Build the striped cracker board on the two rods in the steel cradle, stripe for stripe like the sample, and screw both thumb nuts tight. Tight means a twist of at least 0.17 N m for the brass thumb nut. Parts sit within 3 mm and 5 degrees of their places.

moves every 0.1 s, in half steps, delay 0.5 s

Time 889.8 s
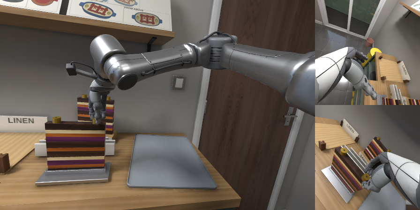C513 R455547370500600501450499587028t515529634i525573635m507573635r489573631e552483377 L410508289488559580586467538104t509510633i525388635m507387635r489387631e409478181

Rt500501500i499500500m500495500r500496500
Rt500499500m500495500r500496500
Rt501507498i499495498m500499499r500494500
Rt502521493i499488496m500496497
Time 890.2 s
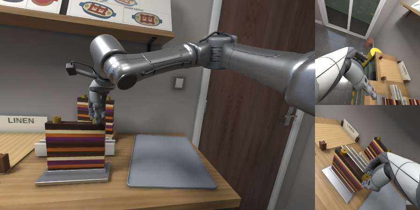C513 R455547370500600500451500587020t516532634i525569635m507568635r489569631e552483377 L410508289488559580586467538104t509510633i525388635m507387635r489387631e409478181

Rt503526492i499486496m499495497
R501498499500506500500t502523492m499493497
R501498499500536500500t502522492
R501498499500570500500t502523492i497485495e433492475
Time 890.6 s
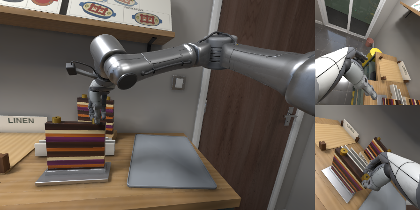C513 R454547370500600500451500587019t515531634i524568635m507564636r489564631e552483377 L410508289488559580586467538104t509510633i525388635m507387635r489387631e409478181

R499498499501588499500t502526490i497483494m500492497
R497498497501586499500t502521492i497487495m500493497
R500498497501556499500t501507498i499496499m500498499
R503498497501524499500t500499500i500502500m500499499
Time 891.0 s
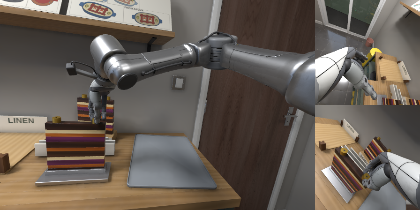C513 R455547370500600500452500588014t516535634i526566635m506565635r489560631e552483377 L410508289488559580586467538104t509510633i525388635m507387635r489387631e409478181

Rt500499500i500503500m500499499r500501500
Rt500499500i500503500m500499499r500502500
Rt500499500i500502500m500501500
R503498500t500497500i500504500m500503500r500504500
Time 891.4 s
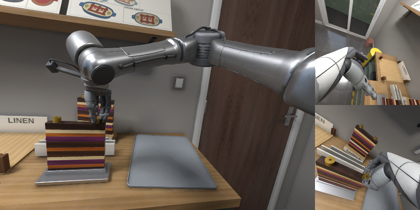C513 R454547370500600500504500600013t516536634i526564635m506566635r489560631e538482372 L410508289488559580586467538104t509510633i525388635m507387635r489387631e409478181

Rt499495500i500505500m500506500r500507500
Rm501506500r500510500
Rt500498500i499502500m501503500r500508500
R503498500500494500500
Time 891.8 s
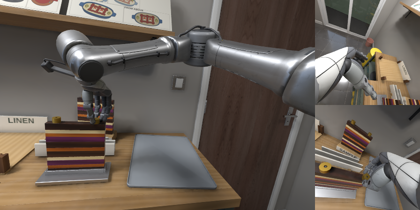C513 R454547370500600500514500599018t516533634i526568635m506567635r489562631e535482370 L410508289488559580586467538104t509510633i525388635m507387635r489387631e409478181

R503498500500464500500m500499500e529498513
R504500501499430501500
R507498501499412501500
R507498501499412501500e577508531
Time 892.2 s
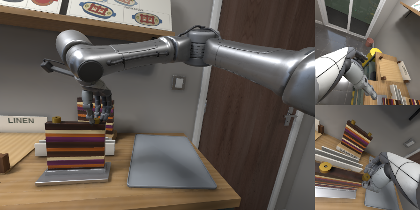C513 R454547370500600500514500599027t515529634i526572635m506573635r489568631e535482370 L410508289488559580586467538104t509510633i525388635m507387635r489387631e409478181

R506498500500442503500
hold
hold
Ri500499500m500499500r500499500
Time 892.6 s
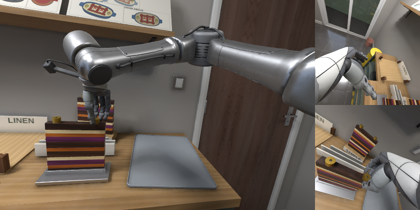C513 R454547370501600500490500599028t515529634i525573635m506573635r489573631e541482373 L410508289488559580586466537104t509510633i525388635m507387635r489387631e409478181

Rt501504500i500496500m500495500r500496500
R504498501500500500500
Ri500496500m500495500r500496500
Rt500503500i500496500m500495500r500496500
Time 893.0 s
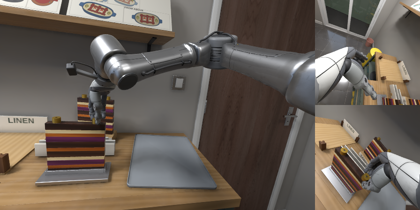C513 R455547370500600501450499587028t515529634i525573635m506573635r489573631e552483377 L410508289488559580586467538104t509510633i525388635m507387635r489387631e409478181

R501498499i500496500m500495500r500496500
Rt500498500i500501500m500495500r500496500
Rt500505499i499497499m500499499r500495500
Rt502519494i499490497m500496498
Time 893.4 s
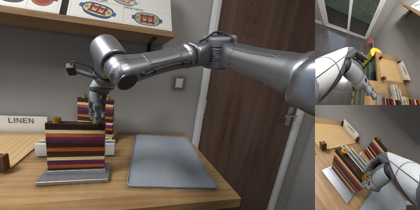C513 R455547370500600500450500587020t516532634i525569635m506568635r489569631e552483377 L410508289488559580586467538104t509510633i525388635m507387635r489387631e409478181

Rt503525492i498487496m500495497
R503498500500506500500t502519494i499489497
R501498499500536500500t502521493i498487496m500493497
R501498499500570500500t502521493i498487495
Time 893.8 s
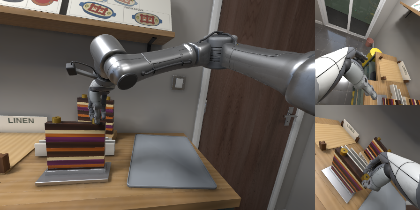C513 R454547370500600501450500587018t515532634i525567636m506564636r489565631e552483377 L410508289488559580586467538104t509510633i525388635m507387635r489387631e409478181

R500498497500588500500t502524492i498485495m499492497r500498500e417494466
R497498497501588499500t503528489i497484494m499491496
R499498499501558499500t503531487i497483493m500489495
Rt503531487m500488495
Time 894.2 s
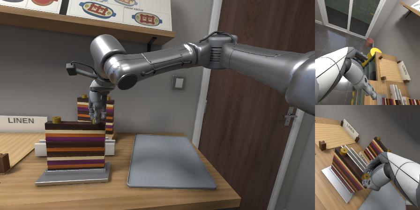C513 R455547370500600500454500589015t516535634i525566635m507565635r489561631e550483376 L410508289488559580586467538104t509510633i525388635m507387635r489387631e409478181

R506498500t503531487
R506498500500502500500t503531487
Rt503531487
Rt502523491i497488496m500490496
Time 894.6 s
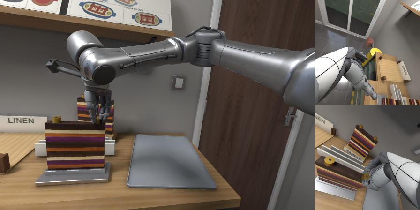C513 R454547370499600500504500600013t516535634i526564635m506565635r489560631e538482372 L410508289488559580586467538104t509510633i525388635m507387635r489387631e409478181

Rt501508498i499496499m500496499
Rt500499500i500501500m500501500
Rr500501500
Rt500499500r500502500
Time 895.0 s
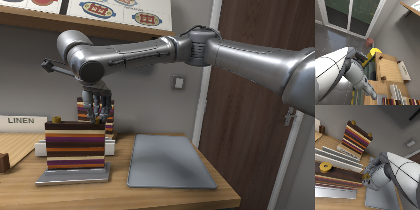C513 R454547370500600500514500599013t516536634i526564635m506566636r489559631e535482370 L410508289488559580586467538104t509510633i525388635m507387635r489387631e409478181

Ri500501500m500501500
Rt500498500i500503500m500503500r500504500
Rt499494500i500507500m500508500r500509500
Rt499494500i499509500r500512500
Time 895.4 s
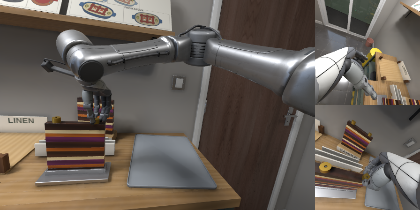C513 R454547370500600500514500599017t516533634i526566635m506567636r489560631e535482370 L410508289488559580586467538104t509510633i525388635m507387635r489387631e409478181

Ri499506500m500504500r500510500
Rt500499500i499502500
hold
hold
hold
